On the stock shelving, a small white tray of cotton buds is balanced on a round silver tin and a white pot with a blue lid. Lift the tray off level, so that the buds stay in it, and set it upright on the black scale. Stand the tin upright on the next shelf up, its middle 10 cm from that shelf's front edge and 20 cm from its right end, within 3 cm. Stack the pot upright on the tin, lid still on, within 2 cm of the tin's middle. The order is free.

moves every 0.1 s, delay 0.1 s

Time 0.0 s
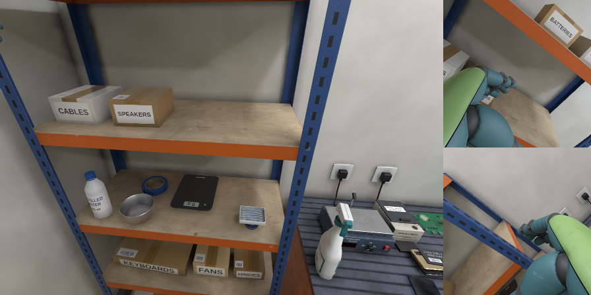C529 R569513297430518569571510570096t515488623i521606624m504606625r487607622l472604602e640553206 L433496314591521536534511407096t515512623i521394624m504394625r487393622l472396602e372571284

hold
Lm500502500
Li498500500m500519499r500511501l500502501
Li496500500m500544485r500542494l502524507
Li495500500m502555462r502563467l506554496
Lm502541456r503550448l507561468
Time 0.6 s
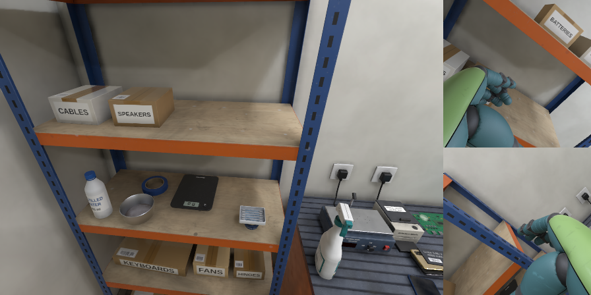C529 R569513297430518569571510570096t515488623i521606624m504606625r487607622l472604602e640553206 L433496314591521536534511407085t515512623i518395624m504428617r487423620l473411608e372571284

Li498500500m502517469r502523457l505538455
Ll501511465
Lm500501494l500500486
Li500501500m500500496r500499495l500499494
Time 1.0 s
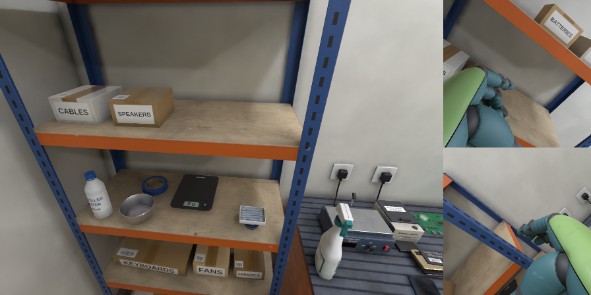C529 R569513297430518569571510570096t515488623i521606624m504606625r487607622l472604602e640553206 L433496314591521536534511407072t515512623i515395624m506456578r490461571l478462564e372571284

L501505502t500495501i500504501
L501513504501502501500i500504501
L503524508501503502500
L505535512501504502500
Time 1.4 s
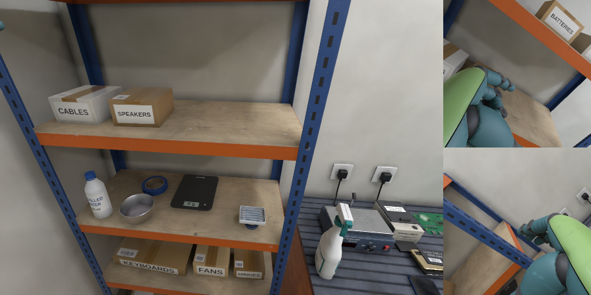C529 R569513297430518569571510570096t515488623i521606624m504606625r487607622l472604602e640553206 L433500315591522534532513406065t515508624i516398625m506456575r490460566l478461560e372574283

L507542514502505503500
L508547516502505503500e509546475
L510549518502505503500e512545473
L512549518502505503500
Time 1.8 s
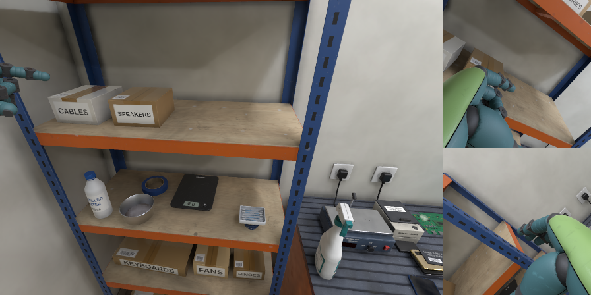C529 R569513297430518569571510570096t515488623i521606624m504606625r487607622l472604602e640553206 L437519322593525528525516404064t515507624i516399625m506456575r490460566l478461560e374592274

L514548519502505503500
L516547520503505502500
L519546520503504502500
L521545520503504503500
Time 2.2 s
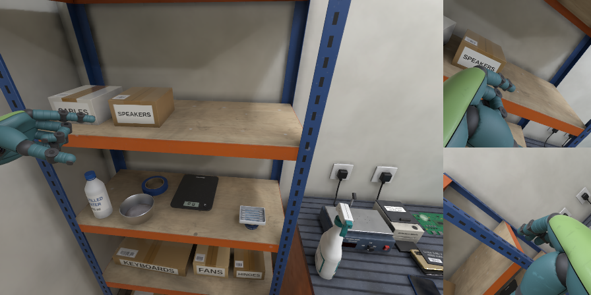C529 R569513297430518569571510570096t515488623i521606624m504606625r487607622l472604602e640553206 L443540330594527522516521404064t515507624i516399625m506456575r490460566l478461560e382609264

L522544521503503504500e513518484
L523543522502502504500
L524543521502502505500
L526542521502502505500
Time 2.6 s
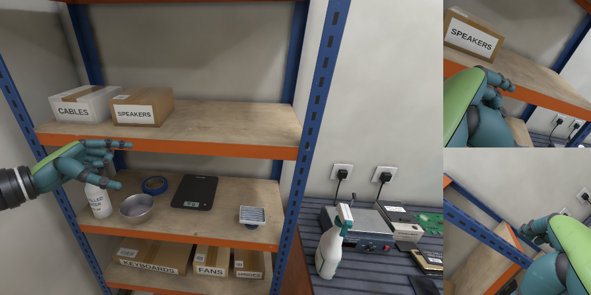C529 R569513297430518569571510570096t515488623i521606624m504606625r487607622l472604602e640553206 L453560339593531518510525404064t515507624i516399625m506456575r490460566l478461560e389618258

L527540522502501506500
L527539522501501508500
L528538522500501509500
L529538522500502509500
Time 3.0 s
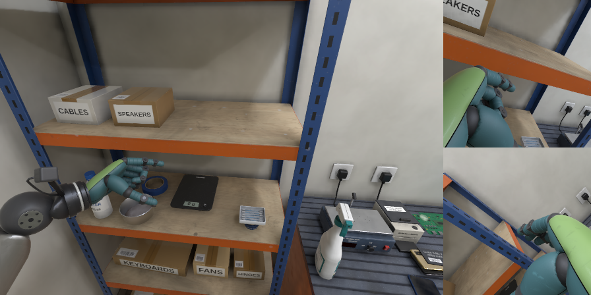C529 R569513297430518569571510570096t515488623i521606624m504606625r487607622l472604602e640553206 L465578348590540516505528404064t515507624i516399625m506456575r490460566l478461560e391621258

L530538522499502510500
L532537522498502511500
L532535523498502511500
L532535523497502512500
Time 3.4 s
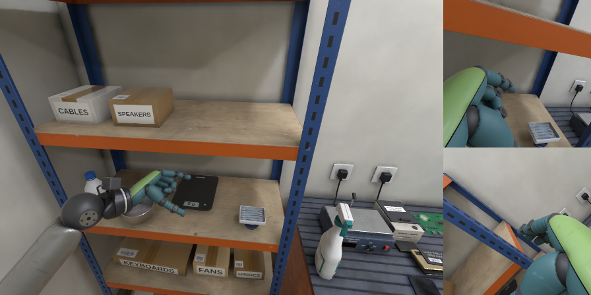C529 R569513297430518569571510570096t515488623i521606624m504606625r487607622l472604602e640553206 L479595358584553512497527404064t515507624i516399625m506456575r490460566l478461560e392620268

L532535523495502513500
L532534524494501514500
L533534523495500514500e529504539
L535533522495500515500e536506537
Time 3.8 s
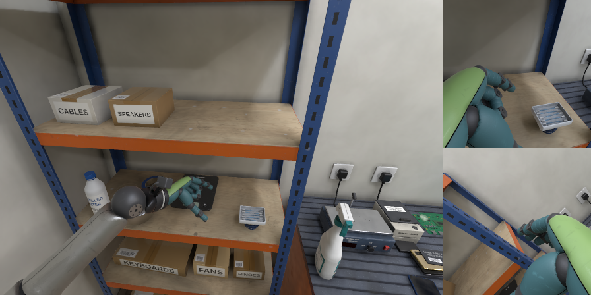C529 R569513297430518569571510570096t515488623i521606624m504606625r487607622l472604602e640553206 L492611368572569506490519402064t515507624i516399625m506456575r490460566l478461560e398618284

L538531521494500516500
L539529520494500516500
L536524517495500515500
L530519514496500513500
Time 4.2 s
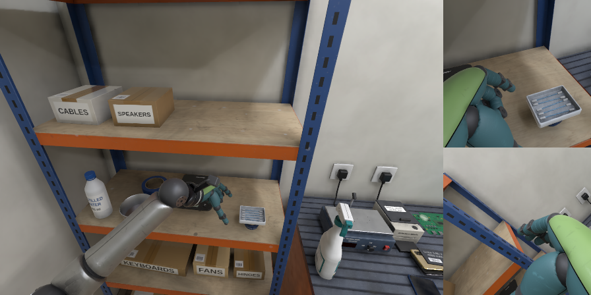C529 R569513297430518569571510570096t515488623i521606624m504606625r487607622l472604602e640553206 L508625377554584499486507401064t515507624i516399625m506456575r490460566l478461560e415620301

L523514511496500510500
L516510507497500507500
L508506504
L503502502500500501500
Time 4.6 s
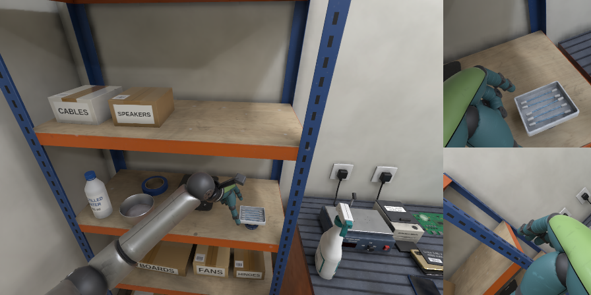C529 R569513297430518569571510570096t515488623i521606624m504606625r487607622l472604602e640553206 L516631381542590494485500401064t515507624i516399625m506456575r490460566l478461560e429619310

hold
hold
L501500500t500499500i500502500
L508501503500499500500
L516503506500498500500
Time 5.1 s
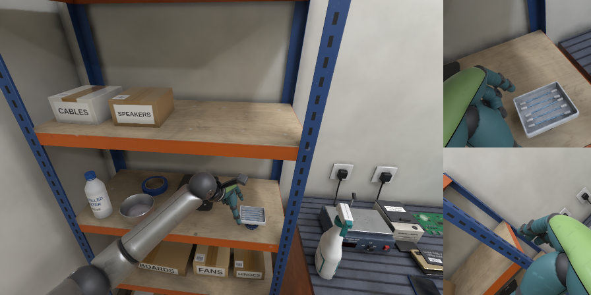C529 R569513297430518569571510570096t515488623i521606624m504606625r487607622l472604602e640553206 L517631381542591494486500401064t515507624i516400625m506456575r490460566l478461560e430619310

L523508508500498500500
L525513509500498500500
L518517507
L509518504
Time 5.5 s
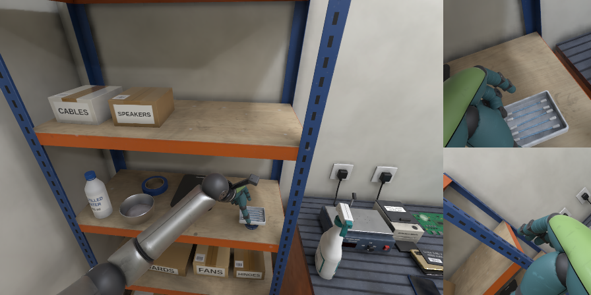C529 R569513297430518569571510570096t515488623i521606624m504606625r487607622l472604602e640553206 L525634385542591495488500401062t515506624i516401625m506456575r490460566l478461560e439620312

L503516501
L501513500
L500508500
hold
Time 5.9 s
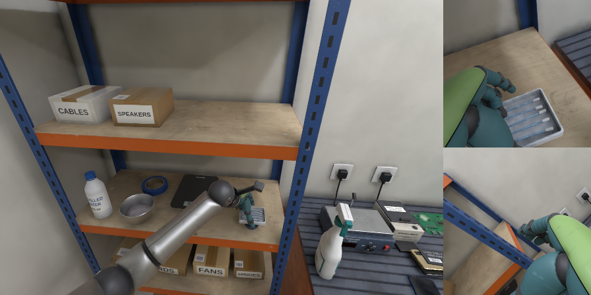C529 R569513297430518569571510570096t515488623i521606624m504606625r487607622l472604602e640553206 L528641386542591495489500401062t515506624i516401625m506456575r490460566l478461560e441621311

hold
Lt500496500i500505500
Lt500490500i500510500
Lt500487500i500513500
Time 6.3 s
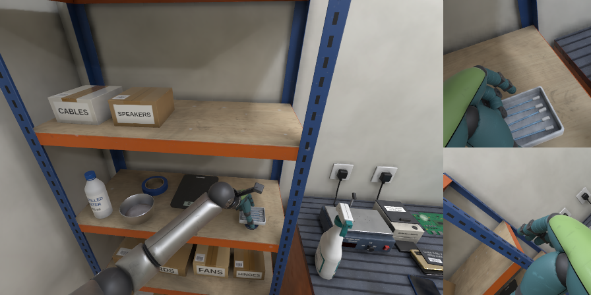C529 R569513297430518569571510570096t515488623i521606624m504606625r487607622l472604602e640553206 L528642386542591495489500401058t515504624i516404625m506456575r490460566l478461560e441622311

Lt500487500i500506500
Lt499494500i499506500
Lt500497500l501500499
Lt500494500i500511500m500500498r500500498l501500498
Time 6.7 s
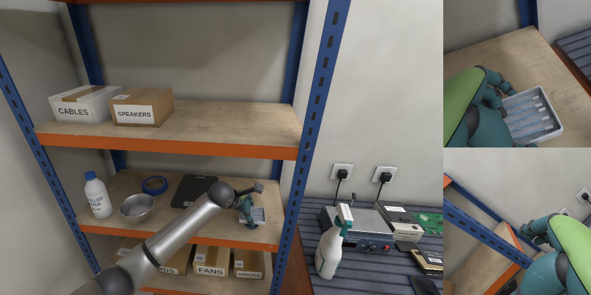C529 R569513297430518569571510570096t515488623i521606624m504606625r487607622l472604602e640553206 L528642386542591495489500401045t515494624i515412625m506456575r490460566l478461560e441622311

Lt501489500i501514500m500500497r500500497l501500497
Lt500488500m500500497r500500497
L500496500t500486500i501513500m500500497r500500497l501500497
L500492500m500500497r500500497
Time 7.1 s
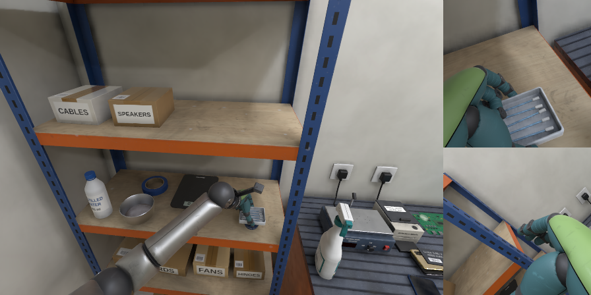C529 R569513297430518569571510570096t515488623i521606624m504606625r487607622l472604602e640553206 L528642386542591495489500401044t515494624i515414625m506456572r490460563l479461557e441622311

L500489501m500500497r500500497l501500498
L500489501t501487500m500500497r500500497l500500498
L499490500
L500492500m500500497r500499497l500499498
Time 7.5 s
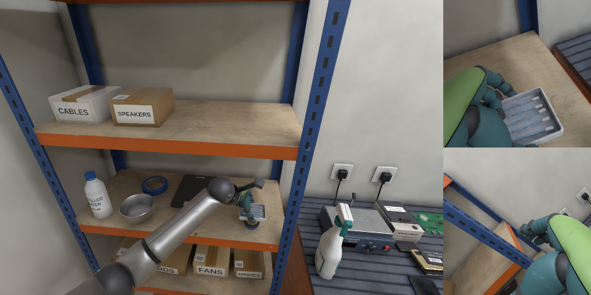C529 R569513297430518569571510570096t515488623i521606624m504606625r487607622l472604602e640553206 L528637386542591495489500401044t515494624i515414625m506456568r490460560l479461554e441621312

L500495500
Lm500500497l500499498
hold
Lm500499498r500499499l500499499
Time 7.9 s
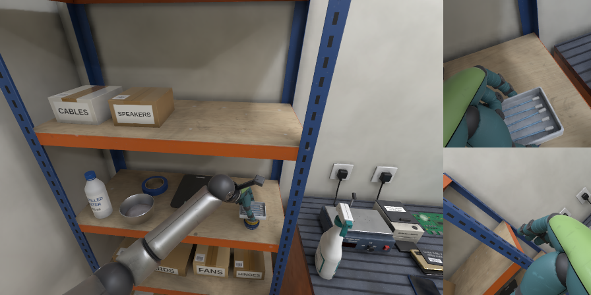C529 R569513297430518569571510570096t515488623i521606624m504606625r487607622l472604602e640553206 L528635386542591495489500401044t515494624i515414625m506456564r490459557l479460552e441620312

L499501501
L495501505500499500500
L489500510r499499499l500499499
L482500518
L476500524500499500500
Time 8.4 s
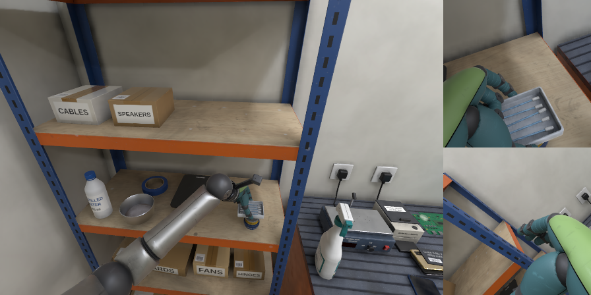C529 R569513297430518569571510570096t515488623i521606624m504606625r487607622l472604602e640553206 L525636388542591496490500401044t515494624i515414625m506455563r490458557l478459551e440619313

L472500527
L469500529500498500500
L467501530500498500500
L467501530500498500500
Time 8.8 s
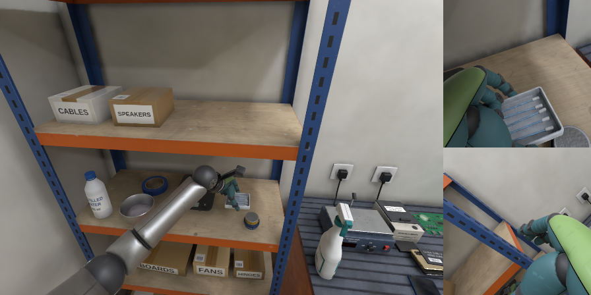C529 R569513297430518569571510570096t515488623i521606624m504606625r487607622l472604602e640553206 L514636399542591496491500400044t515494624i515414625m506455563r490458556l478458550e436616315

L468501529501497500500
L466501529501497500500
L466502528500497500500e491487508
L466502528500496500500
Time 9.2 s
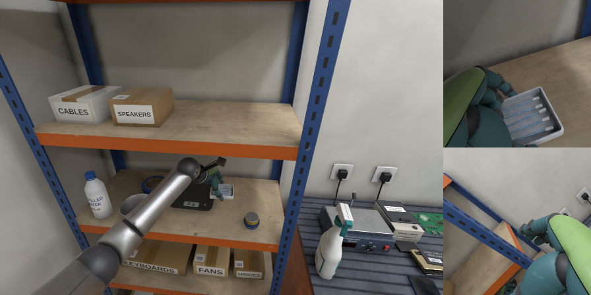C529 R569513297430518569571510570096t515488623i521606624m504606625r487607622l472604602e640553206 L499636412542591498495500400044t515494624i515414625m506455563r490458556l478458550e433612318

L466504527500496500500
L466505526500496500500
L468507524500496500500
L471509522501497501500
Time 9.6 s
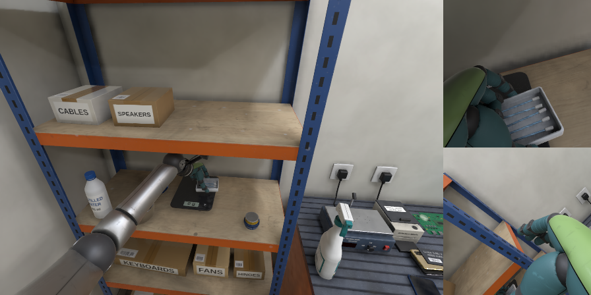C529 R569513297430518569571510570096t515488623i521606624m504606625r487607622l472604602e640553206 L484638424543590500500500400044t515494624i515414625m506455563r490458556l478458550e431606322

L478511517501497500500
L484512511
L491512506500499500500t499487500r500499500
L495511503500499501500
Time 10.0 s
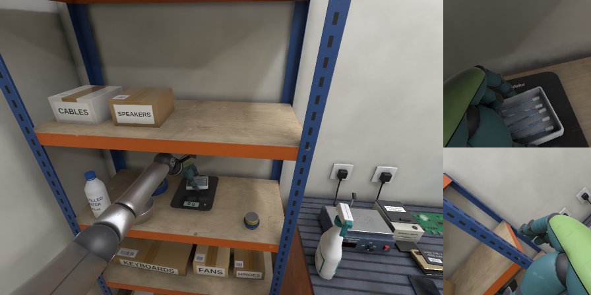C529 R569513297430518569571510570096t515488623i521606624m504606625r487607622l472604602e640553206 L474642432543590502504500400044t515494624i515414625m506455563r490458556l478458550e432603324

L499507501
hold
hold
hold
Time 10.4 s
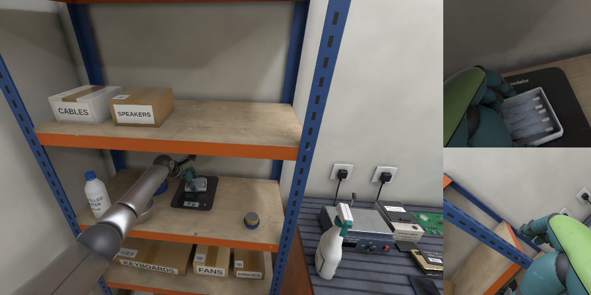C529 R569513297430518569571510570096t515488623i521606624m504606625r487607622l472604602e640553206 L473645433542591502505500400044t513494624i515414625m506455563r490457556l478458550e433603324

L499501500t502487499
L499503500
L500505500
L501506500
L500506500
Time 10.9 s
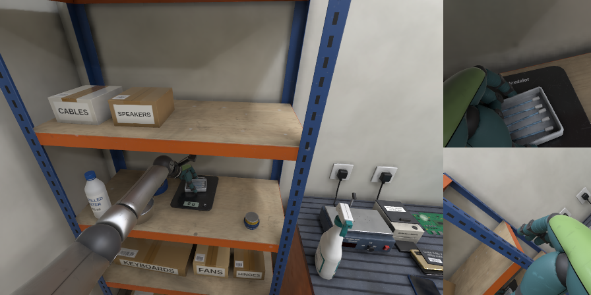C529 R569513297430518569571510570096t515488623i521606624m504606625r487607622l472604602e640553206 L472647433542591502505500400044t515494624i515414625m506455563r490457556l478458550e434603324

L500506500
L500500500
hold
L501500500
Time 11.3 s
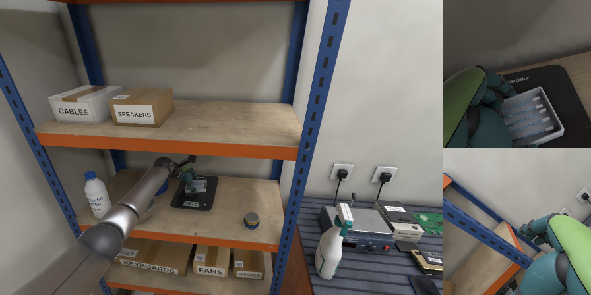C529 R569513297430518569571510570096t515488623i521606624m504606625r487607622l472604602e640553206 L472648433542591502505500400044t515494624i515414625m506455563r490457556l478458550e434603325

hold
hold
hold
Lt500491500i501509500
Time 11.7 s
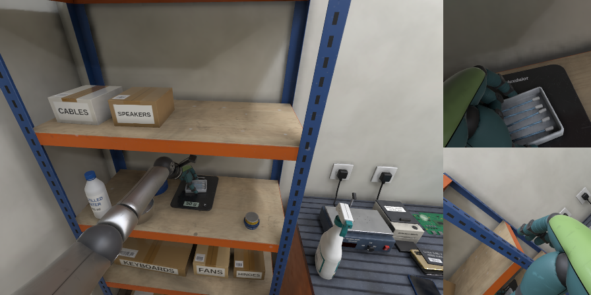C529 R569513297430518569571510570096t515488623i521606624m504606625r487607622l472604602e640553206 L473648433542591502505500400044t515494624i515414625m506455563r490457556l478458550e434603324

L500499500t500498500i500502500
L500498500t500501500i500499500
L500497500t500501500i500499500
L501492499t500502500i500498500
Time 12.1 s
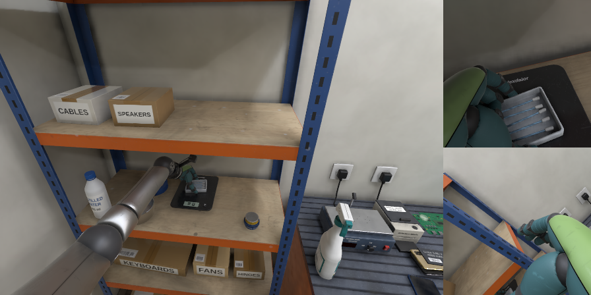C529 R569513297430518569571510570096t515488623i521606624m504606625r487607622l472604602e640553206 L473647433542591502505500400046t515495624i515413625m506455563r490457556l478458550e434603324

L504486497t500502500i500498500
L510482493500502499500t500506500i500493500m500501503r500501502l500501501
L517481488500503498500t500510500i500490500m500501506r500500504l501502505
L527482480500504498500t500508500m500500506r500501503l500501504
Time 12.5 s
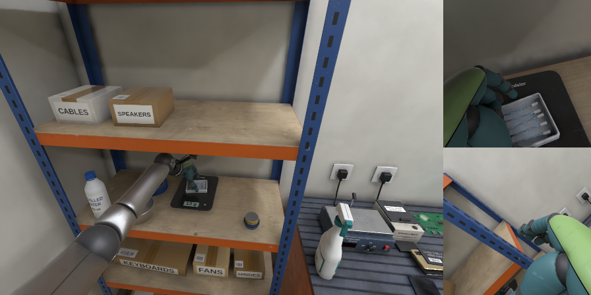C529 R569513297430518569571510570096t515488623i521606624m504606625r487607622l472604602e640553206 L475642431542591502504500400051t515498624i515409625m506455564r490457556l478458551e433603324

L535485474500504498500t500494500i500504500m500500508r500502508l501502508
L539490469500505498500t500493500i500505500
L539494466500505498500t500494500i500504500l501501504
L537498465499504499500t500497500i500504500
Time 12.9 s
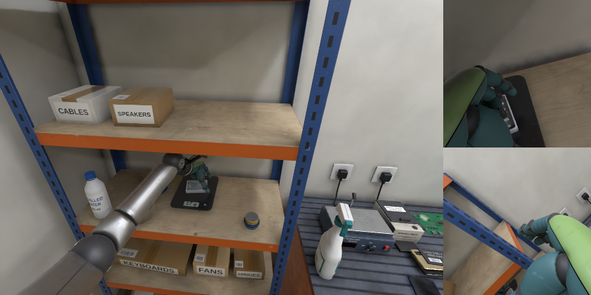C529 R569513297430518569571510570096t515488623i521606624m504606625r487607622l472604602e640553206 L489635420545589499498501400052t515499624i515407626m506456573r490460564l479461559e431608320

L536501462499504500500t500495500
L535503460499504500500t500498500i500501500
L533504458t500497500i500501500
L530503459500502500500t500501500
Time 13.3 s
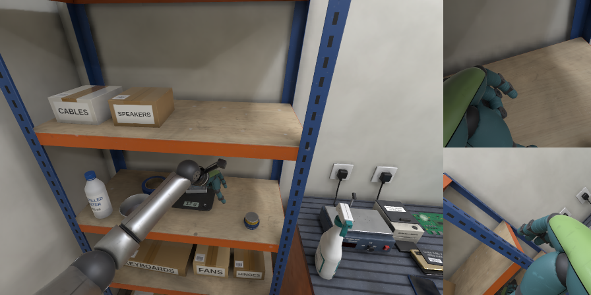C529 R569513297430518569571510570096t515488623i521606624m504606625r487607622l472604602e640553206 L505635404545589496492500400046t515495624i515410626m506456574r490460566l479461560e432615315

L528503462e502511490
L525502467
L520501472500501500500
L515500480
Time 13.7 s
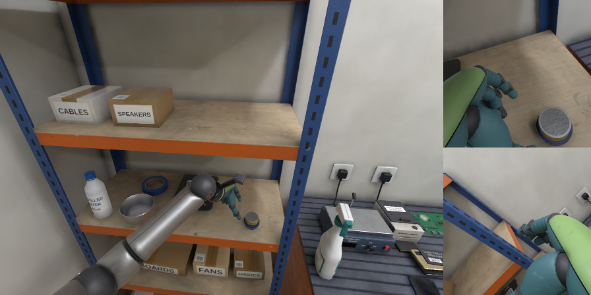C529 R569513297430518569571510570096t515488623i521606624m504606625r487607622l472604602e640553206 L517636387545589496491500400047t515495624i515411626m506456574r490460566l479461560e433620310

L509500487
L505500494
hold
L500500500
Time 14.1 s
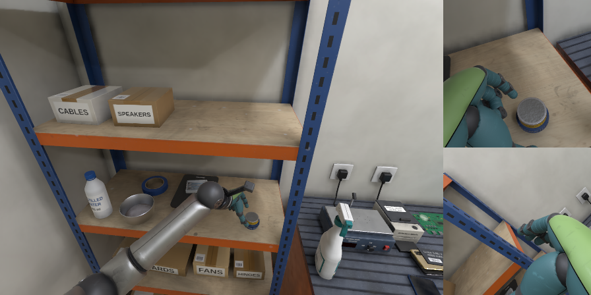C529 R569513297430518569571510570096t515488623i521606624m504606625r487607622l472604602e640553206 L522637381545589496490501401047t515496624i515411626m506456574r490460566l479461560e434623308

hold
L501500501t500497500i500502500
L505501504i500501500
L510503508t500493500i500506500m500500499r500500499l500499499
L512508511t500499500i500499500m500500501r500500501l500499500
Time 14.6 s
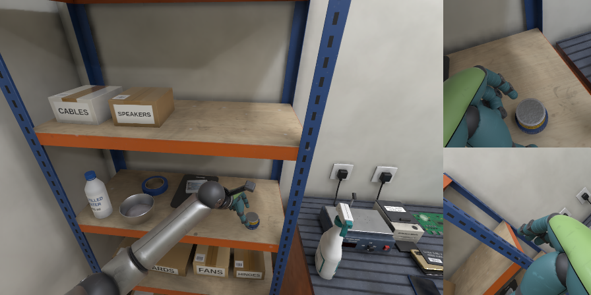C529 R569513297430518569571510570096t515488623i521606624m504606625r487607622l472604602e640553206 L523637382545589496490500401044t515494624i515412626m506456574r490460566l479461560e435622308

L511512511t500495500i500504500m500501500r500500499
L508514508t500501500i500500499m500500501r500500501
L504514504i500501500
L501513501500500500500l500501500
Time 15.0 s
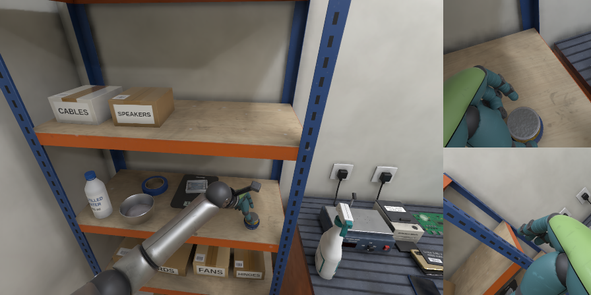C529 R569513297430518569571510570096t515488623i521606624m504606625r487607622l472604602e640553206 L528641386545589495490500401038t515490624i515416625m506457574r490460566l479460560e440622310

L500511500
L500507500
hold
hold
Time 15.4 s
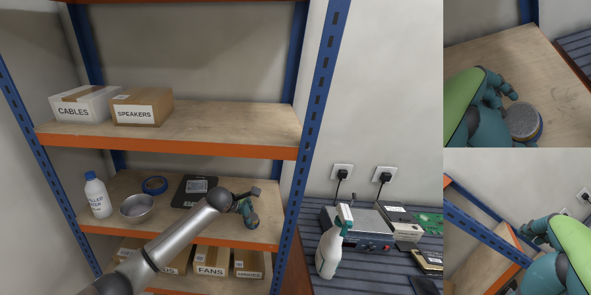C529 R569513297430518569571510570096t515488623i521606624m504606625r487607622l472604602e640553206 L528646386545589495489500401041t515492624i515415626m506456575r490460566l478461560e441624308

Lt500497500i500502500
Lt500491500i500507500
Lt500488500i500511500
Lt500489500i500511500
Lt500499500i500503500
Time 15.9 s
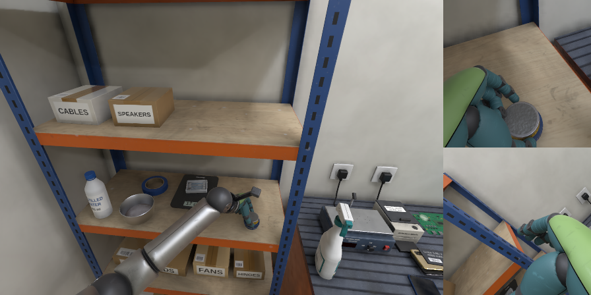C529 R569513297430518569571510570096t515488623i521606624m504606625r487607622l472604602e640553206 L528646386545589495489500401030t515484624i515421626m506456575r490460566l478461560e441624308

Lt501496499i501506499m500500498r500500498l501499499
Lt501491498i501510498m500500497r500500497l501499497
Lt501489498i501510498m500500497
L500499500t501487498i501511498m500500497r500500497l501500497
L500494500i501512498m500500497r500500497
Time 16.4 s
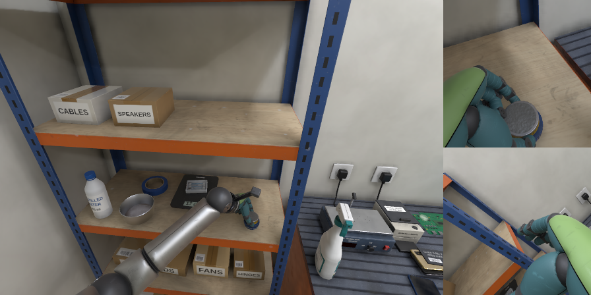C529 R569513297430518569571510570096t515488623i521606624m504606625r487607622l472604602e640553206 L528646386545589495489500401027t515483624i515424625m506456572r490460564l479460557e441624308

L500489500m500500497l500500498
L500483500m500500497r500500497l500500498
L500478500
L500476500m500500497r500499497l500499498
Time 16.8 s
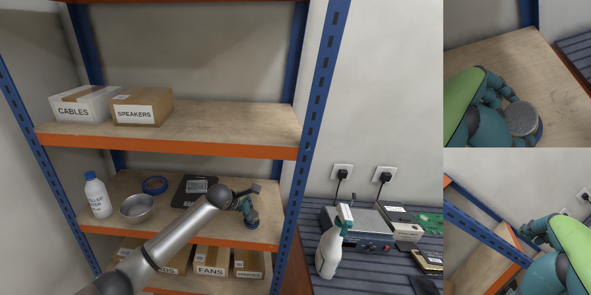C529 R569513297430518569571510570096t515488623i521606624m504606625r487607622l472604602e640553206 L528642386545589495490500401027t515482624i515424625m506456568r490460561l479460555e441623309

L500478500
L500481500m500500497r500499498l500499498
L500488500
L500494500
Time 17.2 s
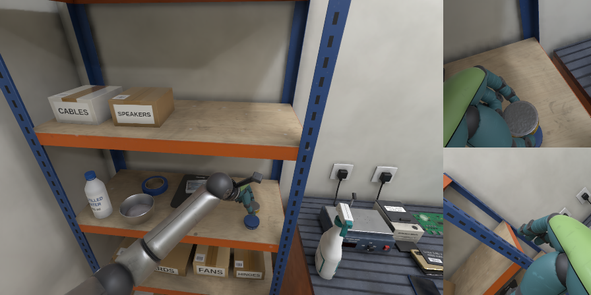C529 R569513297430518569571510570096t515488623i521606624m504606625r487607622l472604602e640553206 L528632386545589496490500401027t515482624i515424625m506456565r490459558l478459552e442620312

Lm500499498r500499499l500499499
hold
hold
L498496493500502500500t500488498r499499499
